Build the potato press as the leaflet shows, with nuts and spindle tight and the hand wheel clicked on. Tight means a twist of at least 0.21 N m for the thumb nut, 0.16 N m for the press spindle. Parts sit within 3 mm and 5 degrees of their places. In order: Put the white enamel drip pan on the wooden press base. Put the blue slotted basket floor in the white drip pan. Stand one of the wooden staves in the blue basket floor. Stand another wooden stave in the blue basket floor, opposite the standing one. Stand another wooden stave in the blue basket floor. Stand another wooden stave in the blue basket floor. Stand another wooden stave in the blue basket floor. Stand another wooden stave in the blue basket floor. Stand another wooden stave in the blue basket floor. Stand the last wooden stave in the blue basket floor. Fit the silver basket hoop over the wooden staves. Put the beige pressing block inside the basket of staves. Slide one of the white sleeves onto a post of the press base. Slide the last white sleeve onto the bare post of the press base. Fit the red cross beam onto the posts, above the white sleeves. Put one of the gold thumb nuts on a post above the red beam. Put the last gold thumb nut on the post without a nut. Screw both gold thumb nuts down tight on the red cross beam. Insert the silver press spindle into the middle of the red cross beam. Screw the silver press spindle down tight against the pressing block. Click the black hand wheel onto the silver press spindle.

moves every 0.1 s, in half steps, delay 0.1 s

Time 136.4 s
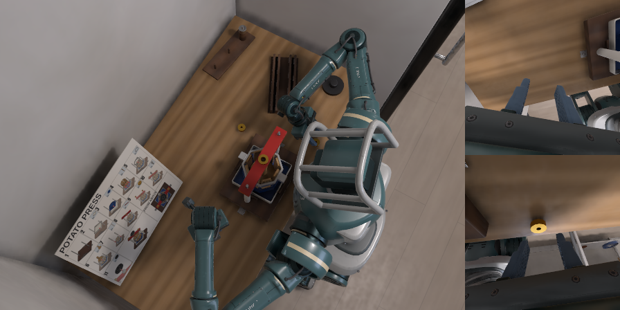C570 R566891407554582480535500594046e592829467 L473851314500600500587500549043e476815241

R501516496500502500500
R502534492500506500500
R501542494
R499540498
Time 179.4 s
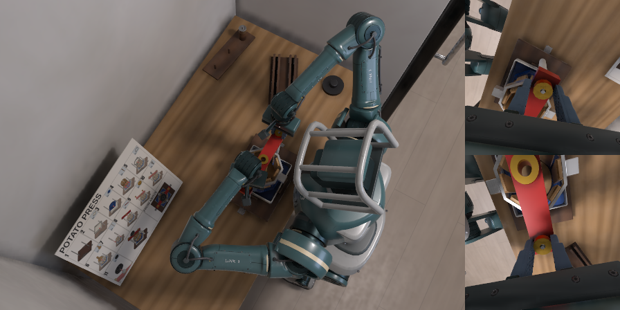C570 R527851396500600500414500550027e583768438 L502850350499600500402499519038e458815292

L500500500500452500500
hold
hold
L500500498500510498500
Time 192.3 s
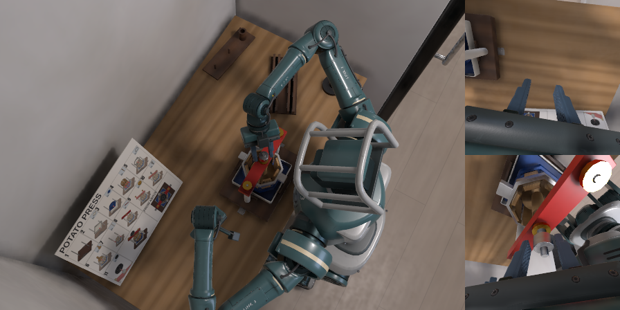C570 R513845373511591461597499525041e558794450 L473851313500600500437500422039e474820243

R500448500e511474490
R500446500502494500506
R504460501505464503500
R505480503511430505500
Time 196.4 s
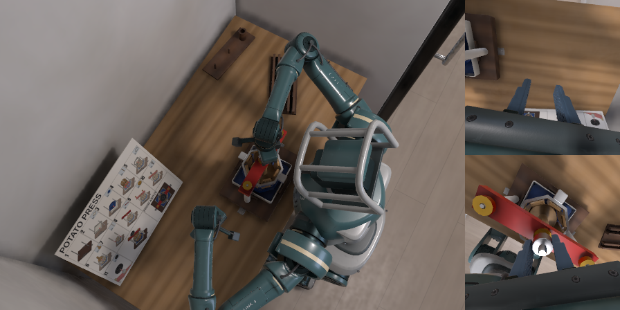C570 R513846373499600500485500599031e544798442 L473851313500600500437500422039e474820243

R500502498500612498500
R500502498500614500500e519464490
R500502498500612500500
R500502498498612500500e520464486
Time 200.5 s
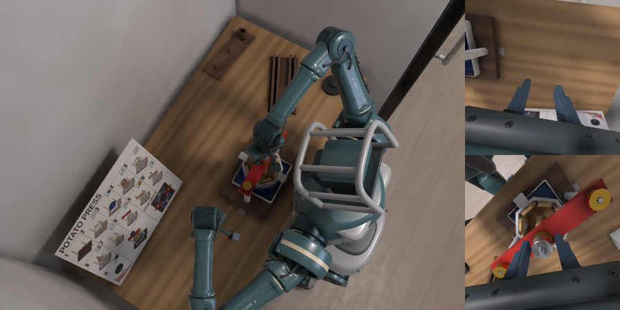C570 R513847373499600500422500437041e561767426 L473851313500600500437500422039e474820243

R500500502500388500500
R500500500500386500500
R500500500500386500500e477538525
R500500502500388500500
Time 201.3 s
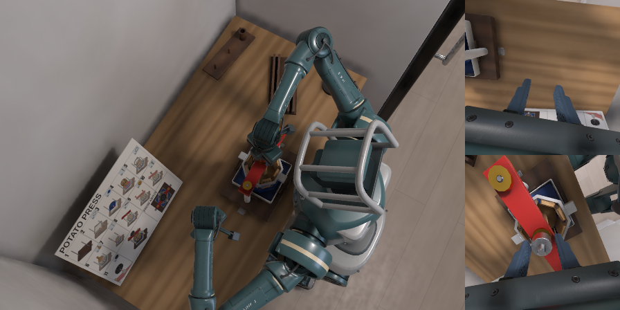C570 R513847373500600500573500431041e550784438 L473851313500600500437500422039e474820243

R500500502500386500500
R500500502500388500500
R500500500500386500500e484534508
R500500500500388500500
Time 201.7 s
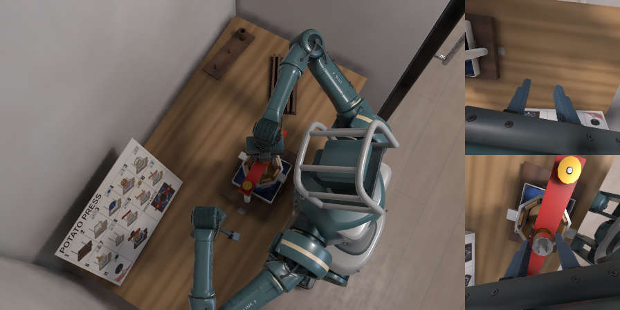C570 R513847373500600500599500511041e546793441 L473851313500600500437500422039e474820243

R500500500500388500500
R500502500500388500500e485532504
R500502500500386500500
R500500500500386500500
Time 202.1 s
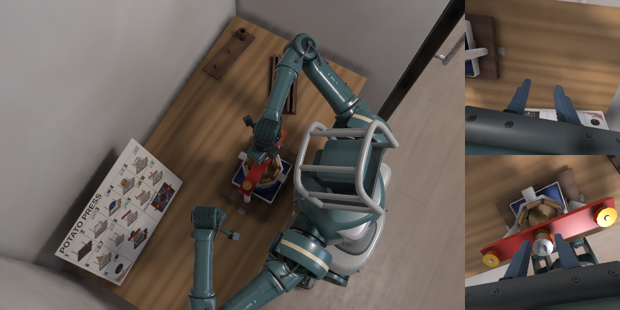C570 R513847373500600500557500582041e542800442 L473851313500600500437500422039e474820243

R500500500500386500500e486528499
R500500502502388500500e494510499
R500500500502388500500e498502500
R500500500500386500500
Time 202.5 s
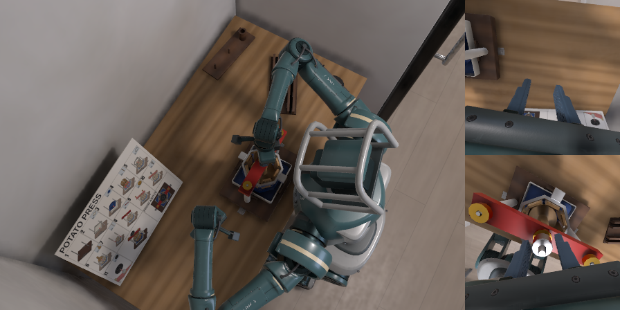C570 R513847373500600500474500597041e540806442 L473851314500600500437500422039e474820243

R500500500500386500500e490524500
R500500500500412500483
R500500500500458500500
hold
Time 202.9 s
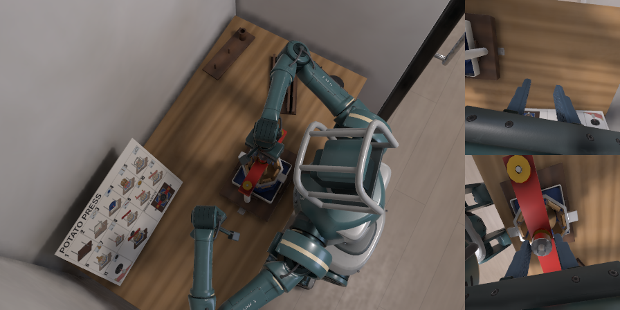C570 R513847373500600500413500550034e538809442 L473851314500600500437500422039e474820243

hold
R498500501502526500500
R498500501500572500500
R498502501500604500490e516468504
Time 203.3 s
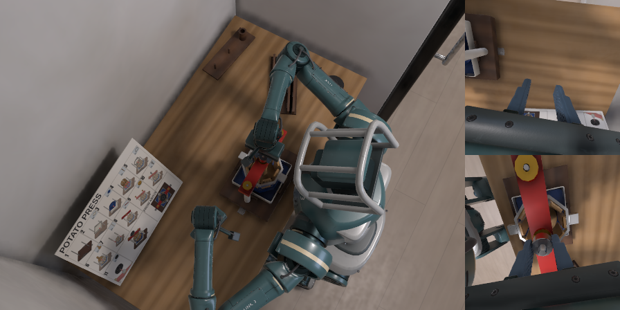C570 R514847373500600500415500552031e538809442 L473851313500600500437500422039e474820243

R500502502500614500500
R500502500500618500500
R500502500500618500500
R500502500500614500500e517466498
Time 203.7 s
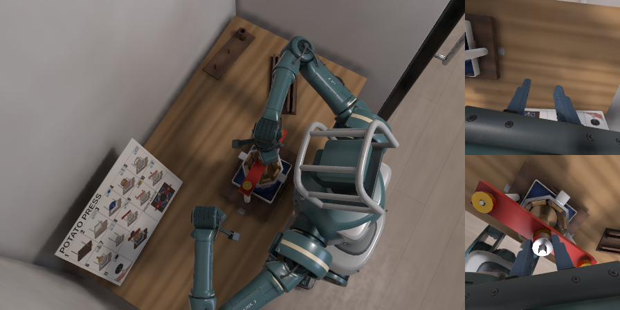C570 R513847373500600500480500598031e541803442 L473851313500600500437500422039e474820243

R500502500500612500500
R500502500500612500500
R500502500500612500500e516466494
R500502498500614500500
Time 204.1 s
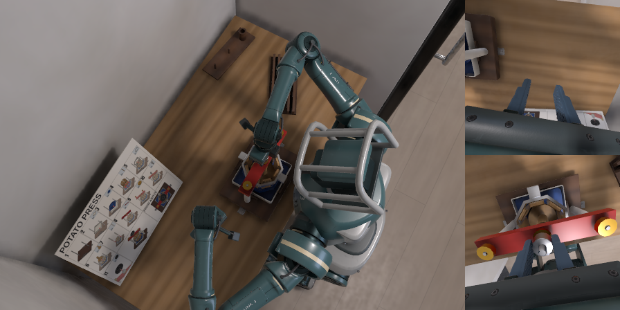C570 R513847373500600500561500579031e544796442 L473851313500600500437500422039e474820243

R500502498500614500500e519462490
R500502498498614500500
R500502498498614500500
R500502498500614500500e520462484
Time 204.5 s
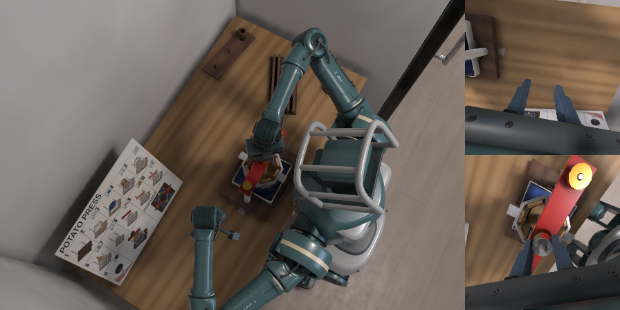C570 R513847373500600501600500505031e549788440 L473851314500600500437500422039e474820243

R501502496498612500500
R499504496498612500500
R499504496498614500500e520460476
R499504496498612500500
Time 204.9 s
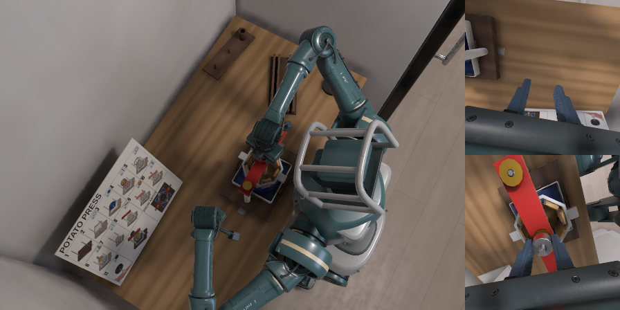C570 R513847373500600501569501427031e553780436 L473851314500600499437500422039e474820243

R499504496500612500500
R499504496500614500500
R499504496498612500500e526460463
R499504494498612500500
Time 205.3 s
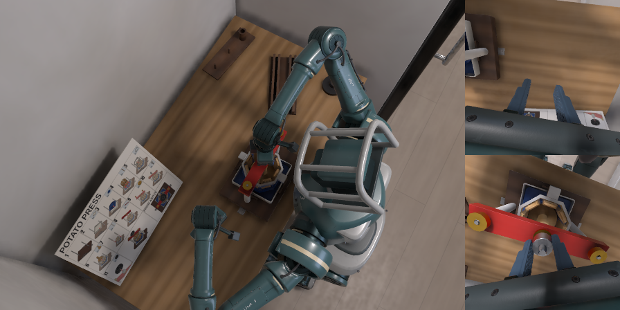C570 R513847373500600501489501401031e558771430 L473851314500600499437500423039e474820243

R499506494500614500500
R499506494500614500500
R499506494500612500500e517474463
R499506494500612500500e506490483
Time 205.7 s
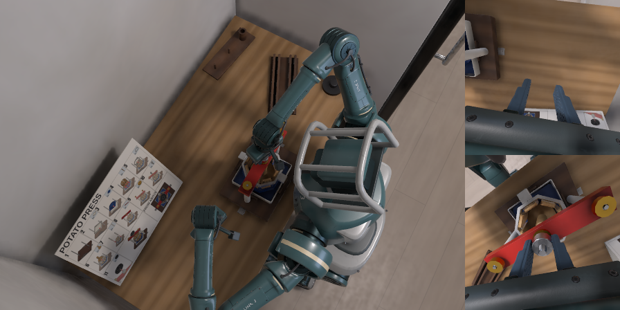C570 R513847374500600501417500444031e564762421 L473851314500600499437500422039e474820243

R501506494500612500500
R501506494498614500500
R501506494499614498500
R499506494500588498500e511482455
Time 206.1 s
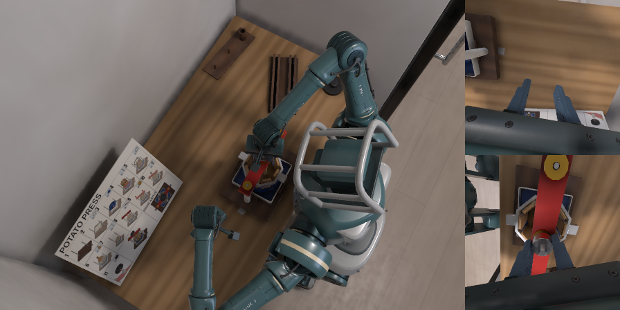C570 R513847374499600501403499525031e568758414 L473851314500600499437500422039e474820243

R499506494500540500500
R501506494498508500500
hold
hold
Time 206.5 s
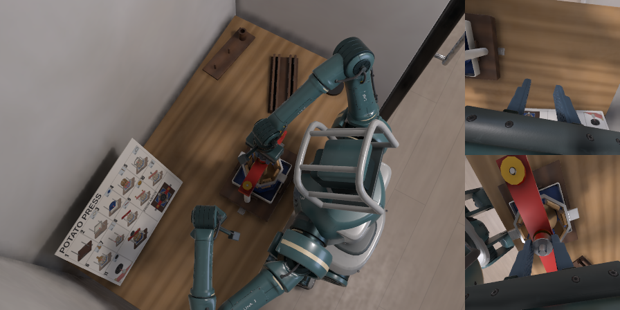C570 R513847374499600501421499561031e570756408 L473851314500600499437500422039e474820243

R501506494498498500510
hold
hold
R500502498
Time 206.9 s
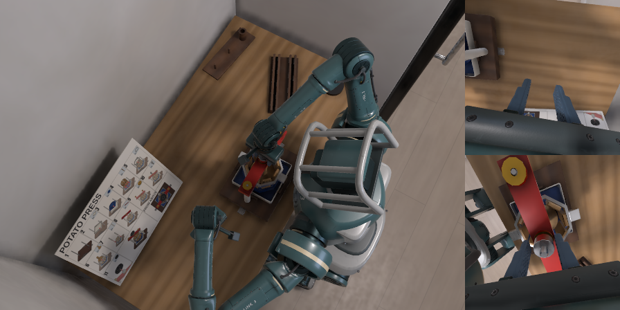C570 R513848373499600500421499561041e570756408 L473851313500600500437500422039e474820243

R500500500500474500500
R500500500500428500500
R500498500500398500500
R500498502500390500500
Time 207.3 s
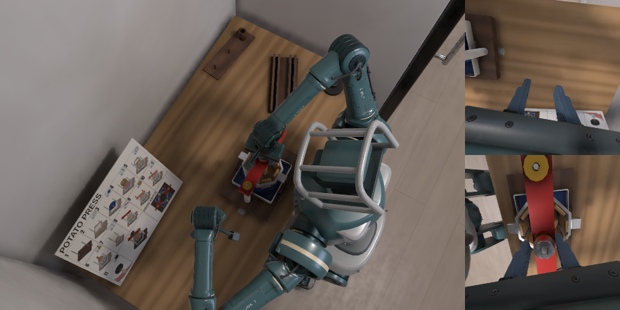C570 R513848373500600500404500530041e568758412 L473851313500600500437500422039e474820243

R500500500500388502500
R500500500500386502500
R500500502500386500500
R500500502500388500500e474536537
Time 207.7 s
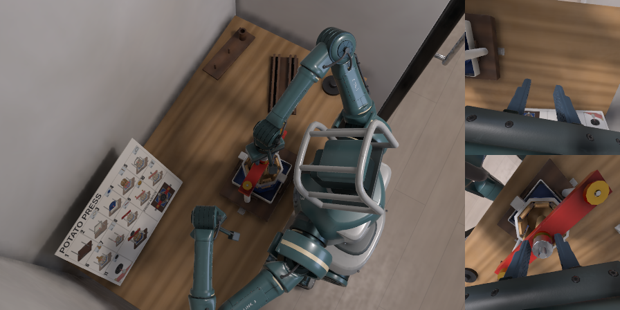C570 R513848373499600500415500447041e562766424 L473851313500600500437500422039e474820243

R498500500500388500500
R500500500500388500500
R500500500500388500500
R500500500500386500500e479536526
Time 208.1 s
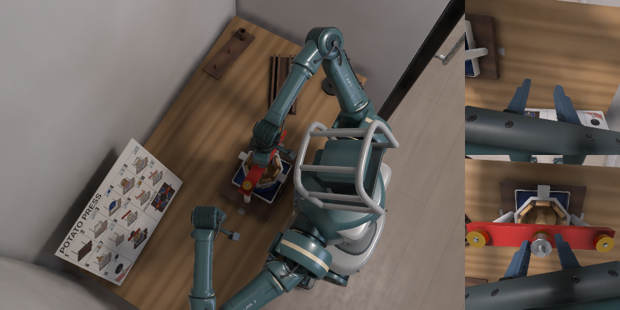C570 R513848373500600500484500401041e556774432 L473851313500600500437500422039e474820243

R500500500500386500500
R500500502500388500500
R500500502500388500500e483536519
R500500500500386500500
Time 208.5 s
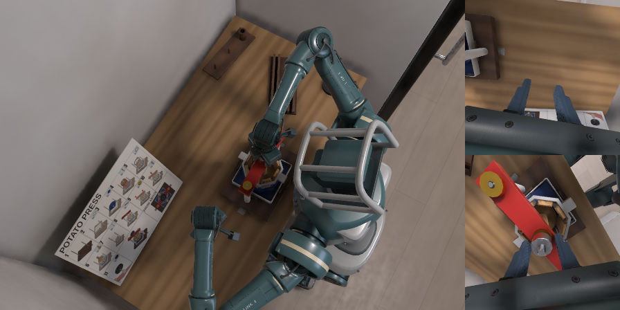C570 R513848373500600501564501423041e551783437 L473851313500600500437500422039e474820242

R500500500500386500500
R500500500498386500500e483534512
R500500500500388500500
R500500500500388500500
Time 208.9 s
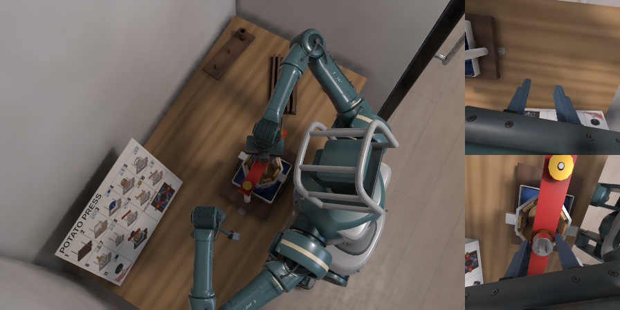C570 R513848373500600500600500500041e547791440 L473851314500600500437500422039e474820243

R500500500500388500500
R500500502500388500500e486530505
R500500500500388500500
R500500500500388500500
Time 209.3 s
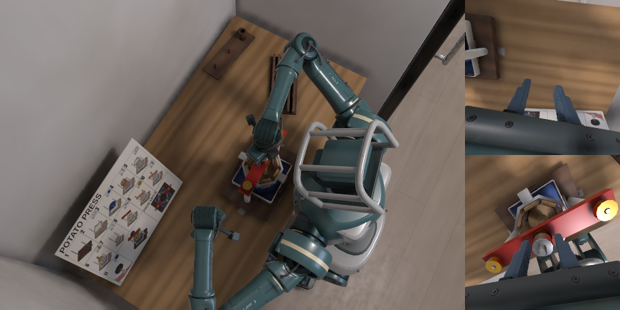C570 R513848373500600500566500575041e543799442 L473851313500600500437500422039e474820243

R500502500502386500500e485530501
R500500502502388500500
R500500500500388500500e491522502
R500500500500386500500e500502502
